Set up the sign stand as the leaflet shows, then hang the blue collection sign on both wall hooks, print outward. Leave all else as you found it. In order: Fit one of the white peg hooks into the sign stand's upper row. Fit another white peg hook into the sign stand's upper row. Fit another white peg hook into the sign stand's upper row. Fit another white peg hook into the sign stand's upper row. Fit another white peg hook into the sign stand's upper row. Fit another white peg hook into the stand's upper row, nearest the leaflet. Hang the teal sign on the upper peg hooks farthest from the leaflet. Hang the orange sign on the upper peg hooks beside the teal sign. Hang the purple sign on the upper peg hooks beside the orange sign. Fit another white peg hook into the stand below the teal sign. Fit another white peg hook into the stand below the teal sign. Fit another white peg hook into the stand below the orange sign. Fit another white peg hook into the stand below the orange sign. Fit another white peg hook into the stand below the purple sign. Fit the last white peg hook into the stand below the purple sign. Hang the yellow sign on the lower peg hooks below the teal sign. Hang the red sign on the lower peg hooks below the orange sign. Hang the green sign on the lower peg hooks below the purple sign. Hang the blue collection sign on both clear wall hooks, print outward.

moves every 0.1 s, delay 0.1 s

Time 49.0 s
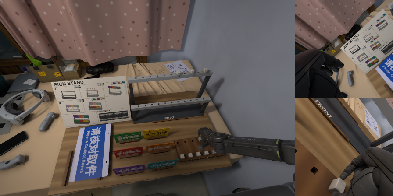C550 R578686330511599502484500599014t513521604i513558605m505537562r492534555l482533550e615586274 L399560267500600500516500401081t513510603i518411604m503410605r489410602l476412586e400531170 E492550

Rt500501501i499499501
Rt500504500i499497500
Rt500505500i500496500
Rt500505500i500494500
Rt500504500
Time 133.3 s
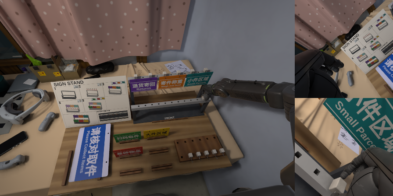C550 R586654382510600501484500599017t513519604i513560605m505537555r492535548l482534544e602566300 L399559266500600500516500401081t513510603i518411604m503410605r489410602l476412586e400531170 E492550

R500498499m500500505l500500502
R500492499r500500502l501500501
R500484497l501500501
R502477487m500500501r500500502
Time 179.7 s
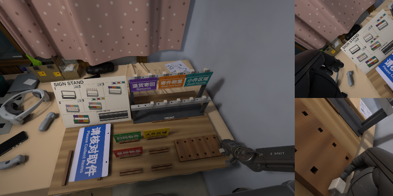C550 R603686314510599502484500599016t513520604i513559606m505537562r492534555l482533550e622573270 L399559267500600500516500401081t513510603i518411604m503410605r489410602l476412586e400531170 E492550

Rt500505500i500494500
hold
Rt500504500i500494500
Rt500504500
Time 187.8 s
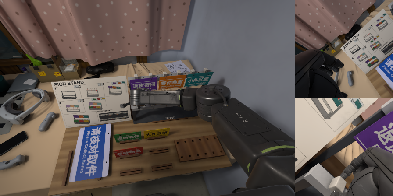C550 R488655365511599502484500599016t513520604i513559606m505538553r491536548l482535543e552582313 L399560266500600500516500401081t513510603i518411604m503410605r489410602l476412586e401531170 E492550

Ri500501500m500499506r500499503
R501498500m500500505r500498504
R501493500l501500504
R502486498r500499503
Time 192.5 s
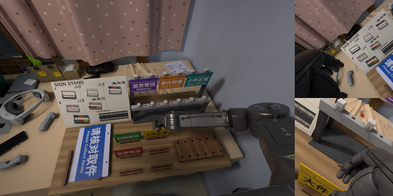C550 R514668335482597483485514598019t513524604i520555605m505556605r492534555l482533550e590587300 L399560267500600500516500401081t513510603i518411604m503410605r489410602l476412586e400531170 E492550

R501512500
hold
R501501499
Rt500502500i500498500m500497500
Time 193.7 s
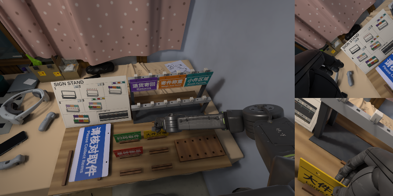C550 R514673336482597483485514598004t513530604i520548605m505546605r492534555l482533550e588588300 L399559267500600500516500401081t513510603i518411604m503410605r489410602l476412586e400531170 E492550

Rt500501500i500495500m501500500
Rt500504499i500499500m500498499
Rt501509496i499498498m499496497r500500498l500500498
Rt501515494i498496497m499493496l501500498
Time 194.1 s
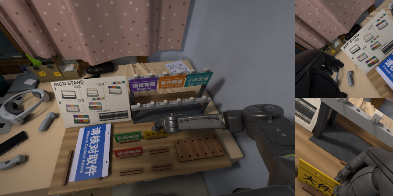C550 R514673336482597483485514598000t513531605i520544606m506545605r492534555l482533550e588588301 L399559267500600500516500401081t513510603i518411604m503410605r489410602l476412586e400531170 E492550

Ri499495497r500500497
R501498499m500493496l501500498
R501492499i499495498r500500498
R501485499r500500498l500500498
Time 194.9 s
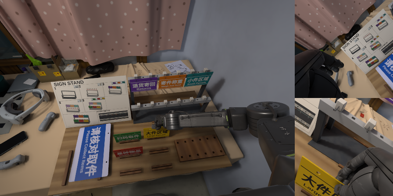C550 R514666336482597484484513598000t513534604i519544605m506544604r492534551l482533546e590585301 L399559266500600500516500401081t513510603i518411604m503410605r489410602l476412586e400531170 E492550

R520476529e512480502
R540482525m498493497r500501498l500501499e523477495
R557489518500500500500e532477487
R564493513498500500500e533477484
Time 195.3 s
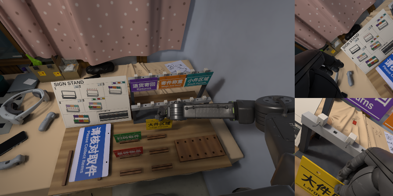C550 R517659344481597488484509598000t513534604i519544605m506544604r492534549l482533544e594579302 L399560267500600500516500401081t513510603i518411604m503410605r489410602l476412586e400531170 E492550

R567495511e531477483
R567495510497500500500
R566496510497500499500r500501499l500501499
R565496510497500499500
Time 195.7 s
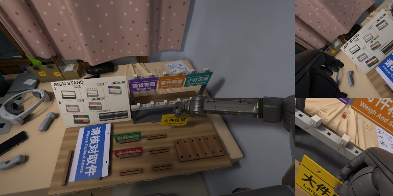C550 R542656351481597486484511598000t513534604i519544605m504543605r492534548l482534544e605571296 L399559266500600500516500401081t513510603i518411604m503410605r489410602l476412586e400531170 E492550

R565496510497500499500
R564495510497500500500
R556496511
R546496513498500499500
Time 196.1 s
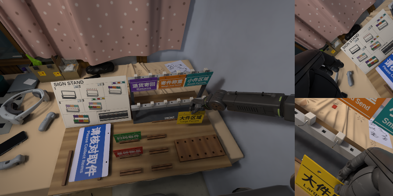C550 R565655355482597482484516598000t513534604i519544605m504543605r492535547l482535543e612565291 L399559267500600500516500401081t513510603i518411604m503410605r489410602l476412586e400531170 E492550

R532498518
R520498523
R509499524e487505514
R502499522500500500500
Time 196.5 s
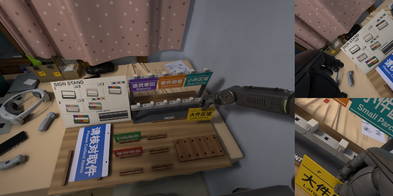C550 R577654360482596480484517597000t513534604i519544605m504543605r492535547l482535543e611565291 L399559267500600500516500401081t513510603i518411604m503410605r489410602l476412586e400531171 E492550

R500499514
R500499506
hold
hold
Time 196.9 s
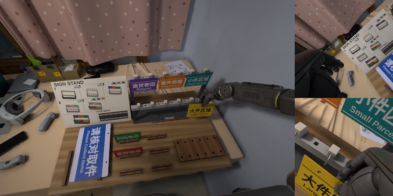C550 R578654367482596479484518597000t513534604i519544605m504543605r492535547l482535543e608566294 L399560266500600500516500401081t513510603i518411604m503410605r489410602l476412586e400531170 E492550

hold
hold
hold
R499499500
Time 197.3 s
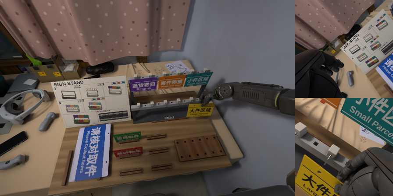C550 R578654367482596480484518597000t513534604i519544605m504543605r492535547l482535543e608566295 L399560266500600500516500401081t513510603i518411604m503410605r489410602l476412586e400531170 E492550

hold
R499499499
hold
hold
Rt500512495r499501500
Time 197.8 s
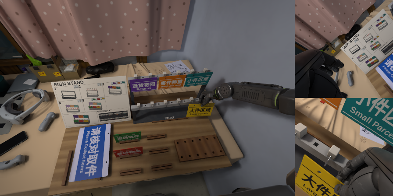C550 R578654367482596480484518597000t513534604i519544605m504543605r492535547l482535543e608566295 L399560266500600500516500401081t513510603i518411604m503410605r489410602l476412586e400531170 E492550

hold
R500500501500499500500
R500500503500497500500
R500500505500494501500
R500499506500493501500
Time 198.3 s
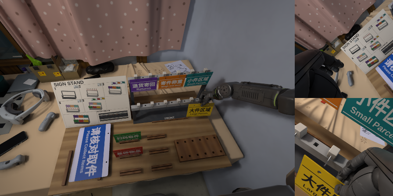C550 R578655368482596479483518597000t513534604i519544605m504543605r491536547l482535543e607567295 L399560266500600500516500401081t513510603i518411604m503410605r489410602l476412586e400531170 E492550

R499499506500493501500
R499499506
R499500505
R499501505
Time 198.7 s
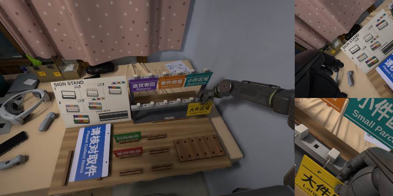C550 R578655370483596478475518595000t513534604i519544605m504543605r491536547l482535543e605570296 L399560266500600500516500401081t513510603i518411604m503410605r489410602l476412586e400531170 E492550

R499501505
R499502505
R499503505
R499503505
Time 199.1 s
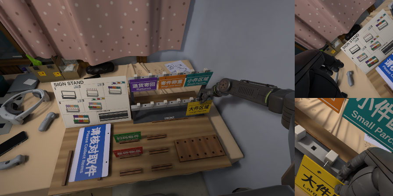C550 R577655373483596478475518595000t513534604i519544605m504543605r491536547l482535543e603571298 L399560266500600500516500401081t513510603i518411604m503410605r489410602l476412586e400531170 E492550

R499502505
R499501505
hold
hold
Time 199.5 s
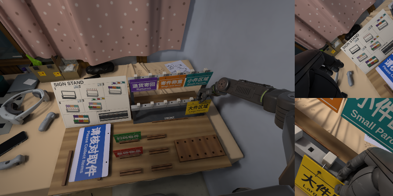C550 R577656375483596478475518595000t513534604i519544605m504543605r491536547l482535543e601573299 L399560266500600500516500401081t513510603i518411604m503410605r489410602l476412586e400531170 E492550

hold
Rt499511496m500493496
R500500499t500505498i500498499m500497498
Rt501500500i500501500m500501500
Rt500499500
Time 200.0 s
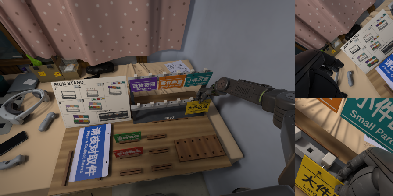C550 R577656375483596478475518595000t512534604i519544605m504543605r491536547l482535543e600573299 L399560266500600500516500401081t513510603i518411604m503410605r489410602l476412586e400531170 E492550

Rt500499500i500502500m500502500
Rt500498500i500502500m500503501
Rt500497500i500503500m500505501
Rt500494500i500506500m500511501r500500501l500500501
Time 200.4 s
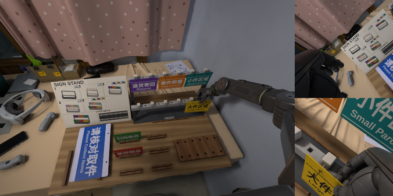C550 R577657375483596478475518595002t513531604i519547605m504544604r491536547l482535543e600573300 L399560266500600500516500401081t513510603i518411604m503410605r489410602l476412586e400531170 E492550

Rm500513501r500498505l501498504
Ri501505501m501514502r500499504l500499503
Ri501505501m501514502r500499506l501498505
R500494501i501505501m502514503r500499504
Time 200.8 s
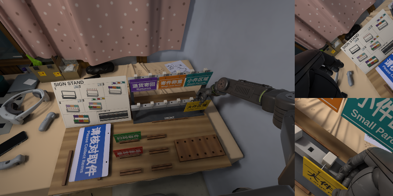C550 R577657375483596478475518595011t513526604i519551604m504548602r491535551l482534546e600573300 L399560267500600500516500401081t513510603i518411604m503410605r489410602l476412586e400531171 E492550

R500486502m502514503r500499504l501499503
R500478498i500504501m502514504
R502476485t500498500m500502501l500500501
R500479469m499495500e529475478
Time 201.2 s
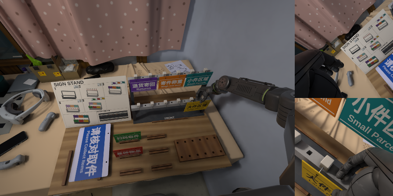C550 R577653375483596478475518595021t513525604i520555605m506562605r491534555l482532549e602571298 L399560267500600500516500401081t513510603i518411604m503410605r489410602l476412586e400531170 E492550

R496488452i500499500e532474471
R481497447500500501500i500499500m499495500
R463502453500501502500
R447505461499502503500m500499500
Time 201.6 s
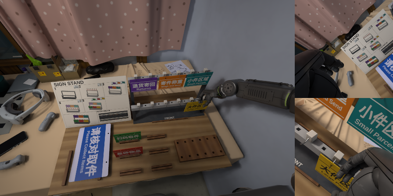C550 R576648362484596479476517595020t513524604i520555606m505557606r491534555l482533550e612562291 L399560266500600500516500401081t513510603i518411604m503410605r489410602l476412586e400531170 E492550

R439505467499502503500
R438506469500502503500
R438505469500502503500
R439505469500502503500
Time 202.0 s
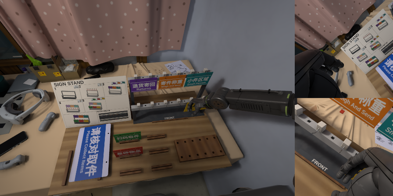C550 R556650349481596479477517596020t513523604i520555606m505556606r491534555l482533550e613563290 L399560267500600500516500401081t513510603i518411604m503410605r489410602l476412586e400531170 E492550

R439504469500502503500e485519512
R440505469500502503500e481521514
R439505470500502503500e478523515
R439505470500502503500e474527515
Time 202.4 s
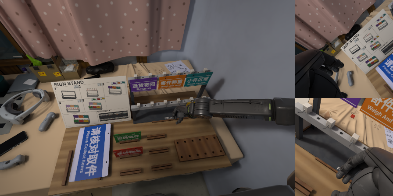C550 R535652338478595479479516596020t513523604i520555606m505556606r491534555l482533550e608569294 L399560267500600500516500401081t513510603i518411604m503410605r489410602l476412586e400531171 E492550

R439505470501502503500e470528516
R440505469501502503500e466529515
R440506469501502503500e462528515
R440505469500502503500
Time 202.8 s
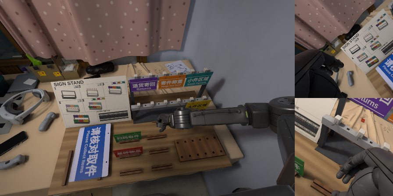C550 R516654329475595480481516597020t513523604i520555606m505556606r491534555l482533550e598579299 L399559267500600500516500401081t513510603i518411604m503410605r489410602l476412586e400531170 E492550

R440505470500502503500
R441505470500502503500
R444506471500502503500e451527505
R452510475
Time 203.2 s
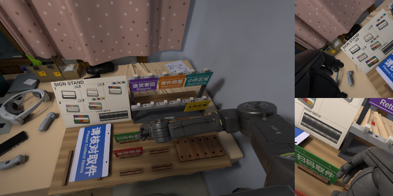C550 R495656318471594480483515597020t513523604i520555606m505556606r491534555l482533550e582589303 L399560267500600500516500401081t513510603i518411604m503410605r489410602l476412586e400531170 E492550

R463517480501501501500
R476522486
R488524492
R496518496
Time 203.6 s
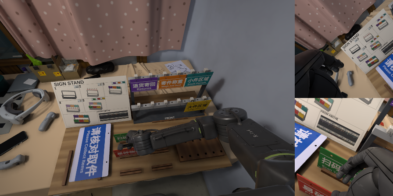C550 R478661309469593481484514598020t513523604i520555606m505556606r491534555l482533550e568597302 L399560267500600500516500401081t513510603i518411604m503410605r489410602l476412586e400531170 E492550

hold
R501503499
hold
hold
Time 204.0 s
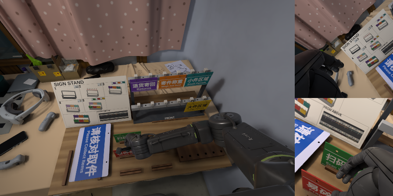C550 R476666308469593482484514598020t513523604i520555606m505556606r491534555l482533550e566600301 L399560267500600500516500401081t513510603i518411604m503410605r489410602l476412586e400531170 E492550

hold
hold
R502499499
R503499499
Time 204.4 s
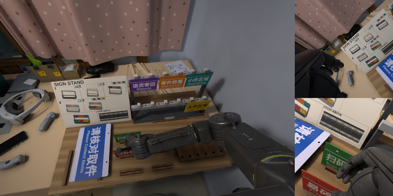C550 R476666308469593482484514598020t513523604i520555606m505556606r491534555l482533550e566600300 L399560267500600500516500401081t513510603i518411604m503410605r489410602l476412586e400531170 E492550

hold
hold
hold
hold
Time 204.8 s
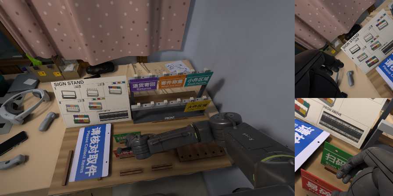C550 R477666308469593482484514598020t513523604i520555606m505556606r491534555l482533550e567600300 L399560267500600500516500401081t513510603i518411604m503410605r489410602l476412586e400531170 E492550

R501506499
R502512499e497503498
R502517499e496504497
R502517499
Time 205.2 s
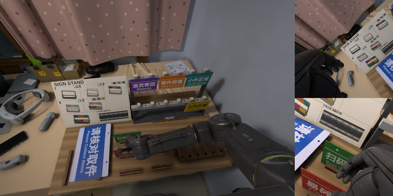C550 R477667308469593482484514598020t513523604i520555606m505556606r491534555l482533550e566601300 L399560267500600500516500401081t513510603i518411604m503410605r489410602l476412586e400531170 E492550

R501512499
hold
hold
Rt500501501i500496500m500496500
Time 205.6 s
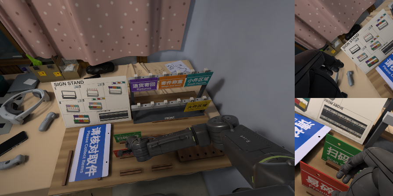C550 R477673308469593481484514598020t513523604i520555606m505556606r491534555l482533550e565602299 L399560267500600500516500401081t513510603i518411604m503410605r489410602l476412586e400531170 E492550

Rt500503501i500494500m500494500
Rt500504501i500494500
Rt500506500i500493500m500494500
Rt500507500i500494500m500494500
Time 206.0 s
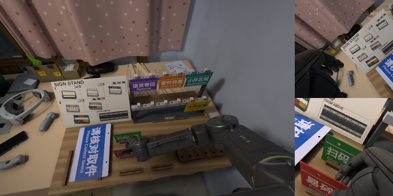C550 R477673308469593482484514598013t513525605i520550606m505551606r491534555l482533550e565602299 L399560267500600500516500401081t513510603i518411604m503410605r489410602l476412586e400531170 E492550

Rt500507499i500493499m500494499
Rt500506499m500494499
Ri500498499m500499499
Rt500507498i499497499m500498499r500500499
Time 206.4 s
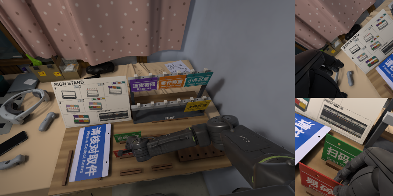C550 R477673308469593482484514598000t513532605i520544605m506544605r491534555l482533550e565602299 L399560267500600500516500401081t513510603i518411604m503410605r489410602l476412586e400531170 E492550

Rt501513495i498494498m499496497r500500497l501500498
R502498499t502515494i498492497m499493497
R501492499
R501485499m500493497r500500498l501500498
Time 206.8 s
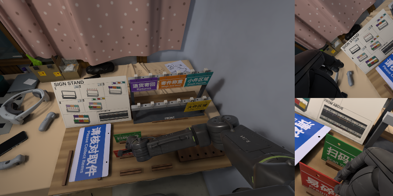C550 R477673308469593482484514598000t513534604i521543605m505544605r491534553l482533548e565602299 L399560267500600500516500401081t513510603i518411604m503410605r489410602l476412586e400531170 E492550

R501480501499500500500i497492497r500500498
R501478503497500500500r500500498l500500498
R500479510492500499500r500500498l500500498
R500480518487500498500e498477518
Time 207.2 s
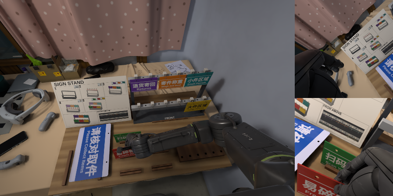C550 R477667309469593481484515598000t513534604i520543606m506544605r492534551l483533546e566600301 L399560267500600500516500401081t513510603i518411604m503410605r489410602l476412586e400531170 E492550

R503480526481500498500r500501498l500501498
R509478531480500498500
R525477533
R543479532497500500500r500501498l500501499
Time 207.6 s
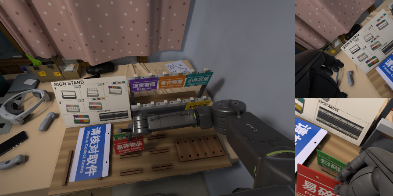C550 R478659317472588461486537592000t513534604i520543606m506544605r492534549l482533544e567591307 L399560267500600500516500401081t513510603i518411604m503410605r489410602l476412586e400531170 E492550

R556481530504500501500e548476497
R562483528506500501500e551476492
R563485527506500501500e549476489
R562485528506500500500
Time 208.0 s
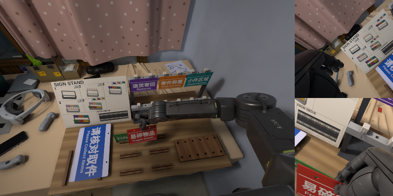C550 R496653329471589464485533593000t513534604i520543606m506544605r492535547l482534543e581583307 L399560266500600500516500401081t513510603i518411604m503410605r489410602l476412586e400531170 E492550

R561485528506500500500
R561485528506500501500
R561485527507500501500
R560485527507500501500e533479479
